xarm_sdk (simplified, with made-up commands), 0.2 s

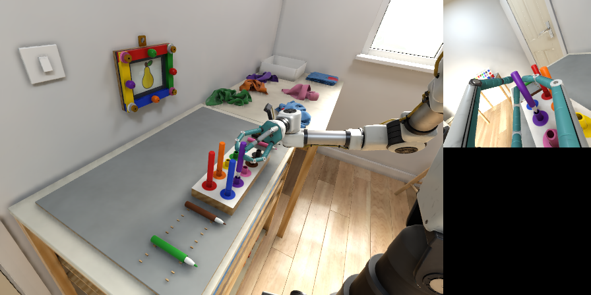R 414 -121 166, 18 98 -1, 51 -10 -85, 20, tips 0 -16 199, 16 10 200, -14 7 199. Base. Camera 234 390 529, 37 -75 -56, -86 -50 9
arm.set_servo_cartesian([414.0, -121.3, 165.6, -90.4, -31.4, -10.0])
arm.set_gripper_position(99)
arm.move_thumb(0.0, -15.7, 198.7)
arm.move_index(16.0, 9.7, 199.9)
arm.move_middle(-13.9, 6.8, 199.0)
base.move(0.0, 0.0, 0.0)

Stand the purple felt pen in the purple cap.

arm.set_servo_cartesian([414.5, -121.0, 143.5, -90.4, -31.7, -10.0])
arm.set_gripper_position(27)
arm.move_thumb(0.0, -12.8, 197.7)
arm.move_index(9.2, 4.9, 197.7)
arm.move_middle(-10.5, 6.4, 198.0)
